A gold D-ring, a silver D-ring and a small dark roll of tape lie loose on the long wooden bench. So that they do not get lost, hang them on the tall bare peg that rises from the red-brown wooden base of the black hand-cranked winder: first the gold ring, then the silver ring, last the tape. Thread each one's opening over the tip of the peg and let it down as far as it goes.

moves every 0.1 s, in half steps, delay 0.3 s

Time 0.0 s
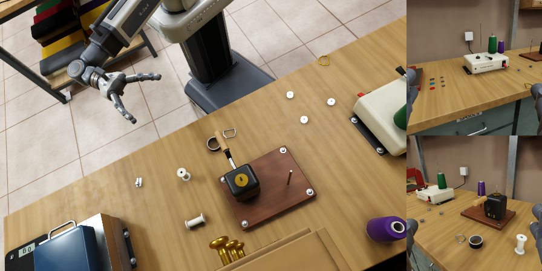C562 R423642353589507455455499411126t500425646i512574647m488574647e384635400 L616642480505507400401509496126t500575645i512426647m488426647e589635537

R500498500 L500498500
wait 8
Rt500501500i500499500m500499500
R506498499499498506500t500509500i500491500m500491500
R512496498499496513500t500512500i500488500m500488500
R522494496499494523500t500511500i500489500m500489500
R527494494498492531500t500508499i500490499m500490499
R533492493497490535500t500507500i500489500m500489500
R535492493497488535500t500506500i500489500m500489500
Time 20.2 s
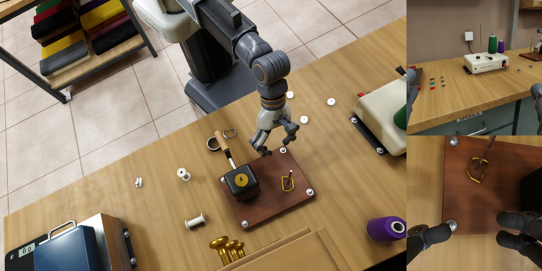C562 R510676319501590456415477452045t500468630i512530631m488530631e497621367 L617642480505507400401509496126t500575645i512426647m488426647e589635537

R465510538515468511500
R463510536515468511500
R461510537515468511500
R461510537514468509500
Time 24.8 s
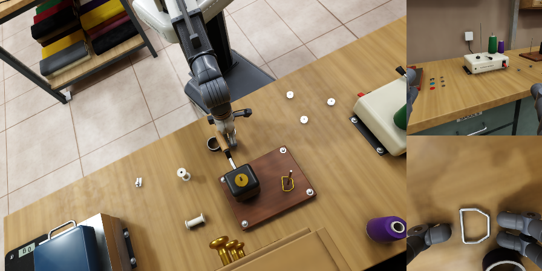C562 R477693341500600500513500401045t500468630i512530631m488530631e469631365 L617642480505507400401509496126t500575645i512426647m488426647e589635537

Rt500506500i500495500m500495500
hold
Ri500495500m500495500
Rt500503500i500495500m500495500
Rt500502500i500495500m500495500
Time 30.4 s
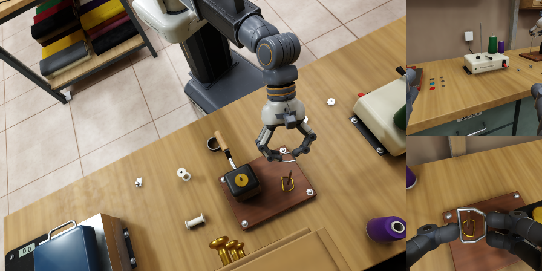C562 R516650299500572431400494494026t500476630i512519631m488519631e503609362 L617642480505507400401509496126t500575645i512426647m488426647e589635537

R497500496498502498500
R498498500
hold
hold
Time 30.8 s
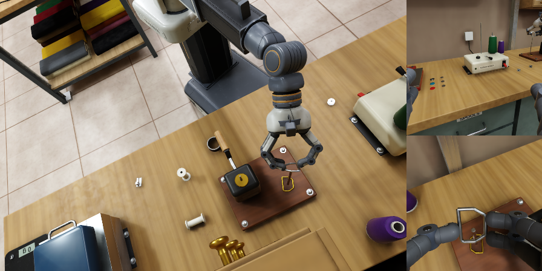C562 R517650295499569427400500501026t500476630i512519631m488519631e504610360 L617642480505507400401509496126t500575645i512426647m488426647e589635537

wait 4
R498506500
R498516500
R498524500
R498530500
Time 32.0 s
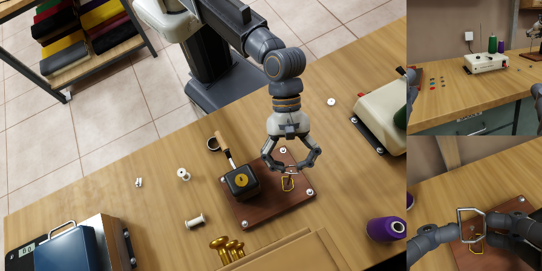C562 R516655295499568427400500502026t500476630i512519631m488519631e504615361 L617642480505507400401509496126t500575645i512426647m488426647e589635537

R499570504
R499572504
R499564504
R499550504
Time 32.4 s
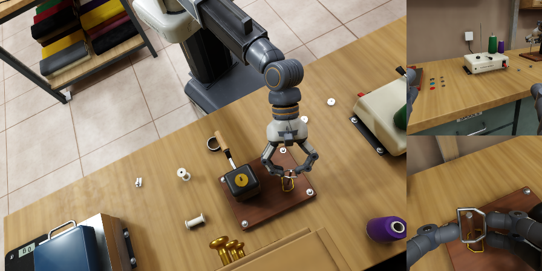C562 R516667295499568427400500502026t500476630i512519631m488519631e504627361 L617642480505507400401509496126t500575645i512426647m488426647e589635537

R498534502
R498522502
R498514500
R498512500
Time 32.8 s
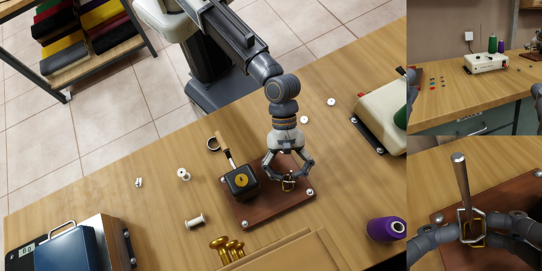C562 R516680296499568427400500502026t500476630i512519631m488519631e504636362 L617642480505507400401509496126t500575645i512426647m488426647e589635537

hold
hold
hold
Rt500504498i500497499m500497499
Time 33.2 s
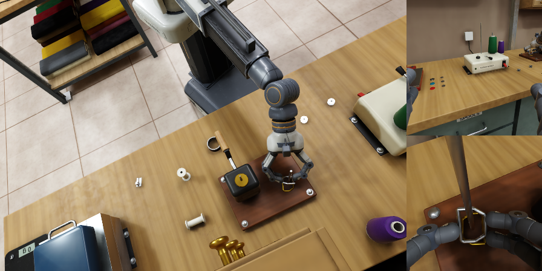C562 R516683296499568427400500502026t500476630i512519631m488519631e504638361 L617642480505507400401509496126t500575645i512426647m488426647e589635537

Rt500499500i500499500m500499500
Rt500498500i500502500m500502500
Rt500497500i500503500m500503500
Rt500495500i500507500m500507500
Rt500489502i500514503m500514503
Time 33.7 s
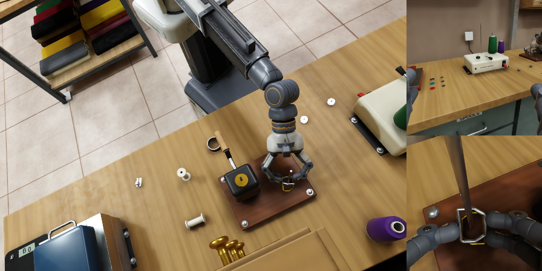C562 R516683296499568427400500502026t500476630i512519631m488519631e504638361 L617642480505507400401509496126t500575645i512426647m488426647e589635537

Rt500489505i500514505m500514505
hold
hold
hold
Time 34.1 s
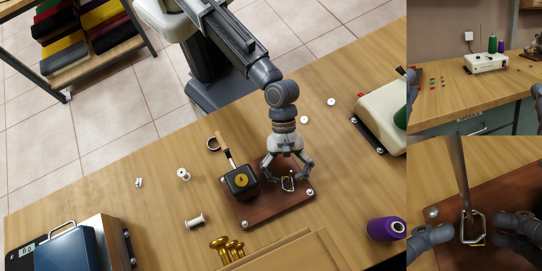C562 R516683296499568427400500502043t500469631i512528633m488528633e504638361 L617642480505507400401509496126t500575645i512426647m488426647e589635537

R499494504i500501500m500501500
R500488510501502504500
R500478520500504508500
R499464533499506515500
R487456548500510518500
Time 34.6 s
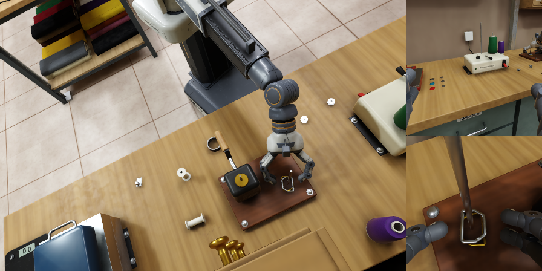C562 R516683296499568427400500502056t500463635i512536636m488536636e504638362 L617642480505507400401509496126t500575645i512426647m488426647e589635537

R469452559498514521500
R448466564498514519500
R428492566499514513500
R424516569500512508500
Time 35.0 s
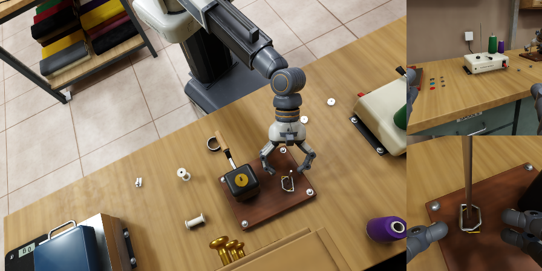C562 R515676304487567427401489507056t500463635i512536636m488536636e508632370 L617642480505507400401509496126t500575645i512426647m488426647e589635537

R430528578500508510500
R435530581500506510500
R430524578499508506500
R419512562496512501500
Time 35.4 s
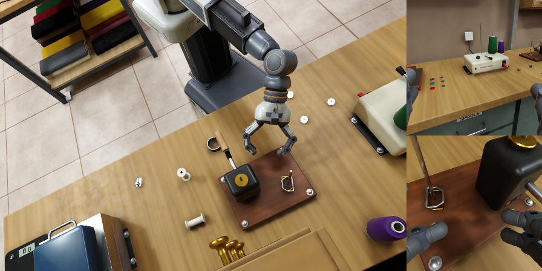C562 R502674316476565428403481515056t500463635i512536636m488536636e502632380 L617642480505507400401509496126t500575645i512426647m488426647e589635537

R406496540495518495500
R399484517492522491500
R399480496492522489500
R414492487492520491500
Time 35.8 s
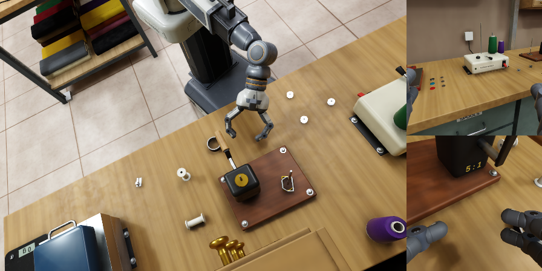C562 R485679332469562428405478522056t500463635i512536636m488536636e488637396 L617642480505507400401509496126t500575645i512426647m488426647e589635537

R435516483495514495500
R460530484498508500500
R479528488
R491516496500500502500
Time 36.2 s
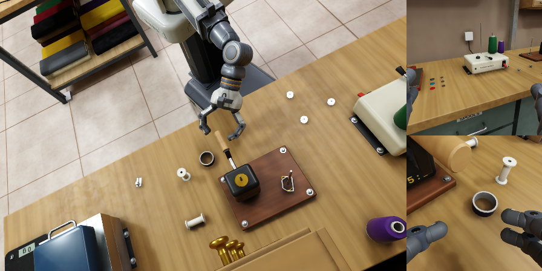C562 R468677332463561430408485536056t500463635i512536636m488536636e478636396 L616642480505507400401509496126t500575645i512426647m488426647e589635537

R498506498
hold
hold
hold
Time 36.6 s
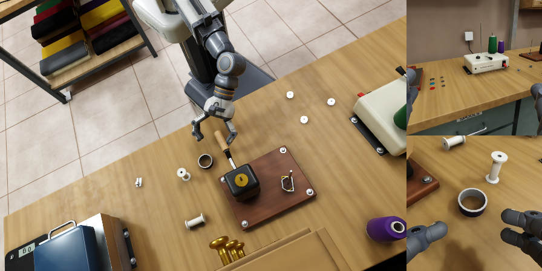C562 R462682330461560431409485539056t500463635i512536636m488536636e475640394 L617642480505507400401509496126t500575645i512426647m488426647e589635537

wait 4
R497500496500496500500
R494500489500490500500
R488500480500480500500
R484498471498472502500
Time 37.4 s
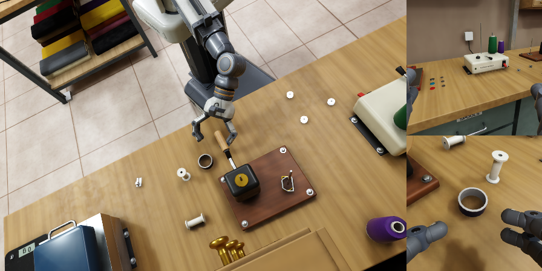C562 R463682329461560430409485538056t500463635i512536636m488536636e475641394 L617642480505507400401509496126t500575645i512426647m488426647e589635537

R481500465498468500500
R480500461500468500500
R477498460500470500500
R479496459500472500500
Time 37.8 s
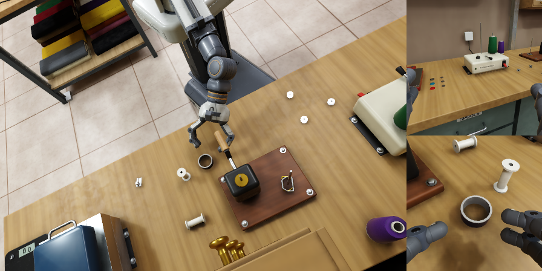C562 R460683324474560425404484521056t500463635i512536636m488536636e467641392 L617642480505507400401509496126t500575645i512426647m488426647e589635537

R484498471498478500500
R490498480498486500500
R494498491500494500500
hold
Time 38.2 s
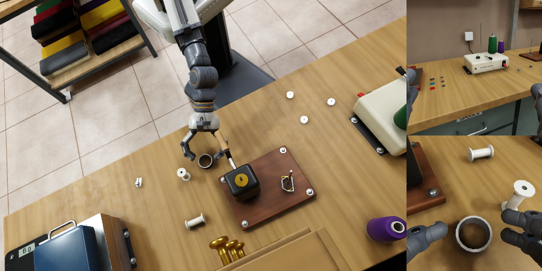C562 R457683316489560421401484502056t500463635i512536636m488536636e458641387 L616642480505507400401509496126t500575645i512426647m488426647e589635537

R498498502
hold
hold
hold
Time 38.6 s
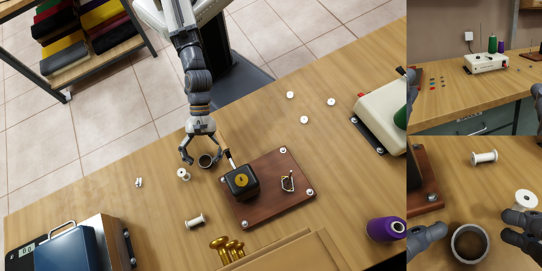C562 R456683315491560421401484500056t500463635i512536636m488536636e456641387 L616642480505507400401509496126t500575645i512426647m488426647e589635537

R500506500
R500514500
R500520500
R498522502
R498522502
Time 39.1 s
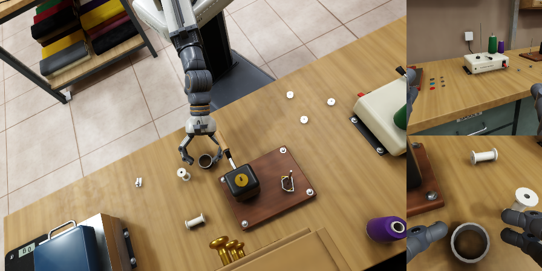C562 R456685315491560421401484500056t500463635i512536636m488536636e457642387 L616642480505507400401509496126t500575645i512426647m488426647e589635537

R498516500
R500508500
R500502500
R500500500500498500500
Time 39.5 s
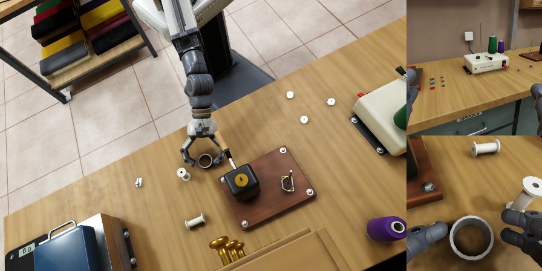C562 R456689315491560421401484500056t500463635i512536636m488536636e457645387 L616642480505507400401509496126t500575645i512426647m488426647e589635537

hold
hold
Rt500502497i500496494m500496494
Rt500512494i500488494m500488494
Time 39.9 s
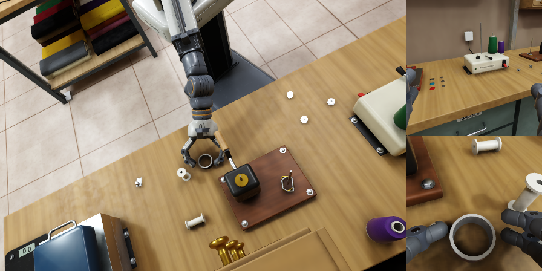C562 R456690315491560421401484499056t500463635i512536636m488536636e456646386 L616642480505507400401509496126t500575645i512426647m488426647e589635537

Rm500488496
Ri500491499
Rt500493503i500499500m500499499
Rt500495504i500500499m500497498
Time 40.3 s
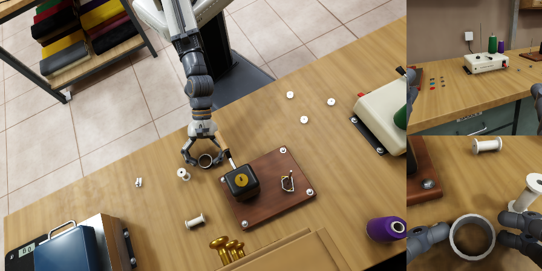C562 R456690315491560421401484499041t500470631i512527631m488529631e456646386 L616642480505507400401509496126t500575645i512426647m488426647e589635537

Rt500499502i500499499m500495497
Rt500505498i500496498m500494498
Rt500506496i500496499
Rm500495499
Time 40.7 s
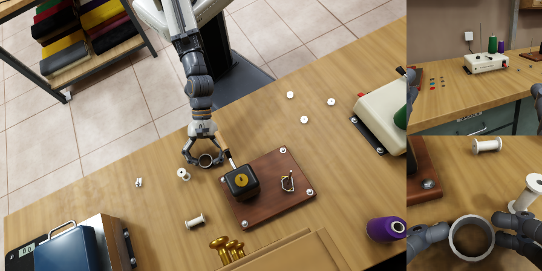C562 R456690315491560421401484499043t500466634i512525630m488527630e456646386 L616642480505507400401509496126t500575645i512426647m488426647e589635537

Ri500498500
Rm500494499
hold
R498496500m500493498
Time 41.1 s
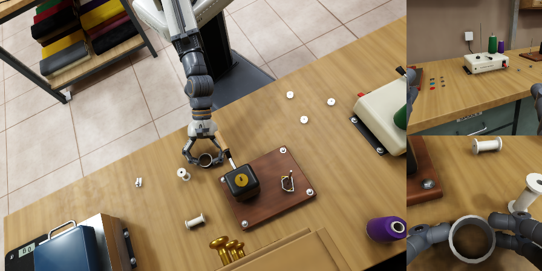C562 R456690315491560421401484499039t500468631i512521629m488527630e456646386 L616642480505507400401509496126t500575645i512426647m488426647e589635537

R498490500
R500484502500502498500
R502480512502506498500
R508478521504512499500
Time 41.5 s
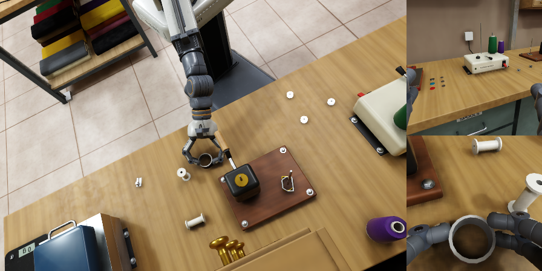C562 R456689315491560421401484499038t500468631i512520629m488526631e456646386 L616642480505507400401509496126t500575645i512426647m488426647e589635537

R521470534506518499500
R538464545506524499500
R560460551506524499500
R578460549504520499500
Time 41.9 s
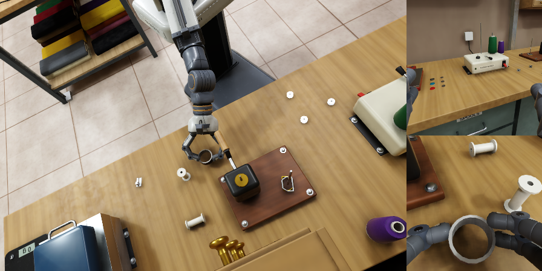C562 R458685319486562423401486506038t500468631i512520629m488526631e460641389 L616642480505507400401509496126t500575645i512426647m488426647e589635537

R591464542502514500500
R597468533500508500500
R599466514500504500500
R595458495498502500500
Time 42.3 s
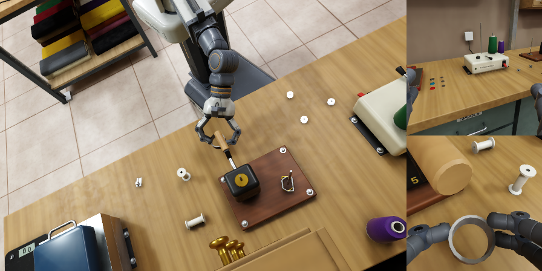C562 R473677329476564427403486520038t500468631i512520629m488526631e476635395 L617642480505507400401509496126t500575645i512426647m488426647e589635537

R588452473m500493497
R579448457496498501500
R570444443496496501500
R560444432
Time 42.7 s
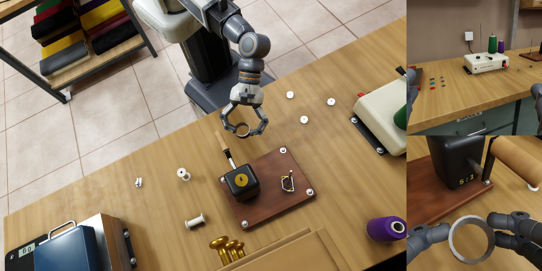C562 R492669328474563427404485522038t500468631i512520629m488526630e493629393 L617642480505507400401509496126t500575645i512426647m488426647e589635537

R554444425498494500500
R549446422498494500500
R545448421496494501500
R541452420496494499500
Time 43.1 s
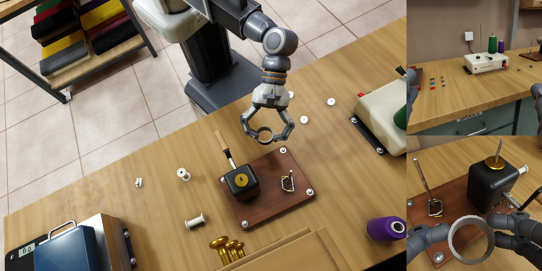C562 R506658315475562426403485520039t500468631i512520629m488526630e506621380 L617642480505507400401509496126t500575645i512426647m488426647e589635537

R532466426
R521478436498496500500
R511492455
R503500473
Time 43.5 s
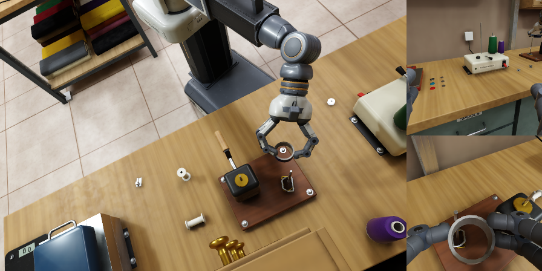C562 R514650301477561424403485517039t500468631i512520629m488526630e512615369 L617642480505507400401509496126t500575645i512426647m488426647e589635537

R498502488
hold
hold
R498498502
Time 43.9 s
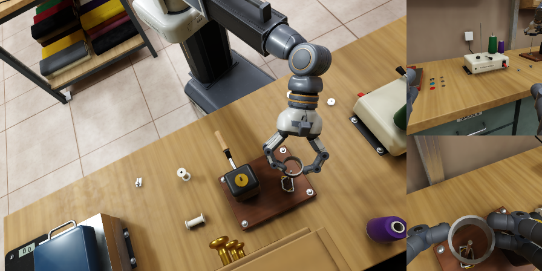C562 R516649292478560423402485516039t500468631i512520629m488526630e515614359 L617642480505507400401509496126t500575645i512426647m488426647e589635537

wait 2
R498506500
R496516501
R496526501
R498532500
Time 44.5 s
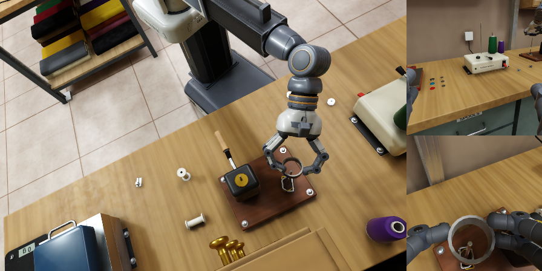C562 R516649292478560423402485516039t500468631i512520629m488526630e515614359 L617642480505507400401509496126t500575645i512426647m488426647e589635537

R498534500
R498536502
R498548502
R500562500
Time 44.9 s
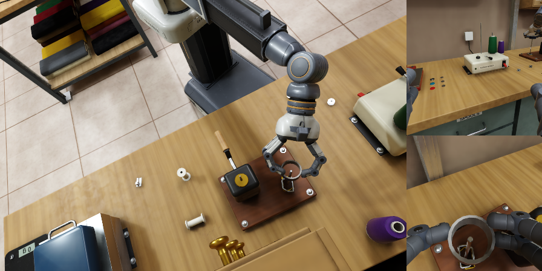C562 R516655292478560423402485516039t500468631i512520629m488526630e515618359 L617642480505507400401509496126t500575645i512426647m488426647e589635537

R500570500
R498574500
R498566502
R498554500
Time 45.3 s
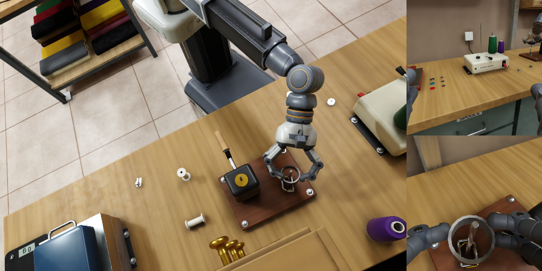C562 R516668292478560423402485516039t500468631i512520629m488526630e515630359 L617642480505507400401509496126t500575645i512426647m488426647e589635537

R498536500
R498524500
R498514502
R498512502
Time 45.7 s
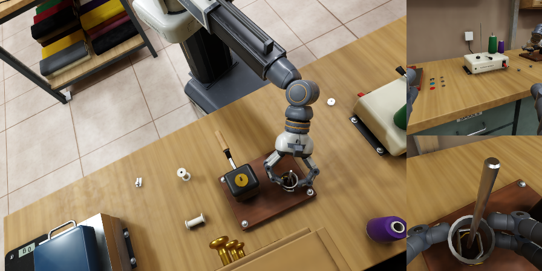C562 R516680292478560423402485516039t500468631i512520629m488526630e515640359 L617642480505507400401509496126t500575645i512426647m488426647e589635537

hold
hold
hold
hold
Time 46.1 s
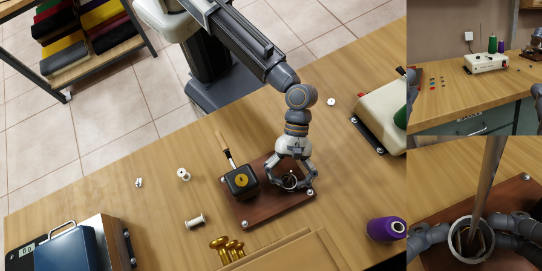C562 R516683292478560423402485516039t500468631i512520629m488526630e515642359 L617642480505507400401509496126t500575645i512426647m488426647e589635537

Rt500503499m500495498
Rt500501500m500498499
Rt500499501i500501500m500501500
Rt500498503i500502500m500502500
R500498500t500497505i500504500m500503500
Rt500496506i500505500m500504500
Rt500494509i500515509m500507507
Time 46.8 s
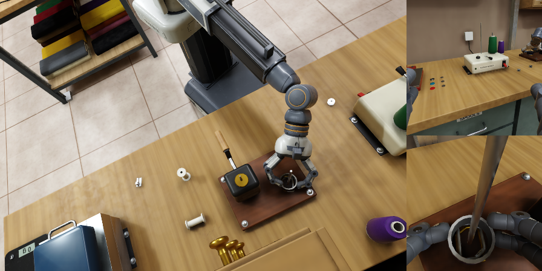C562 R516683292478560423402485516040t500466632i512521629m488527630e515642359 L617642480505507400401509496126t500575645i512426647m488426647e589635537

Rt500497504
Rt500498500i500511508m500506507
Rt500500497m500504504
Rt500500497i500502501m500503502
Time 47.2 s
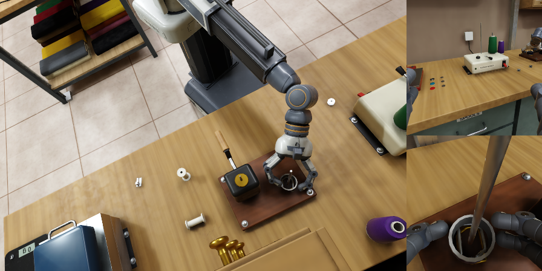C562 R516683292478560423402485516054t500461640i512530634m488532633e515642359 L617642480505507400401509496126t500575645i512426647m488426647e589635537

hold
R498496500t500501499
R499488504
R500478510500502498500
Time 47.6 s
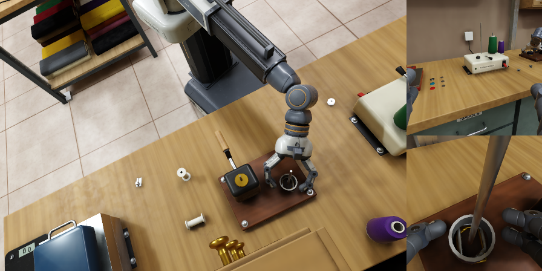C562 R516683292478560423402485516060t500460638i512537639m488538639e515642359 L617642480505507400401509496126t500575645i512426647m488426647e589635537

R504462522
R509446533499502496500
R513434552t500499500
R519430570
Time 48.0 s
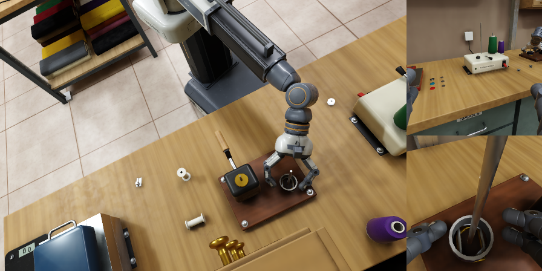C562 R516680293478560423402486517059t500461638i512538639m488538639e515639361 L617642480505507400401509496126t500575645i512426647m488426647e589635537

R521430579500500502500
R521434581
R519444574500498502500
R517454560500498502500
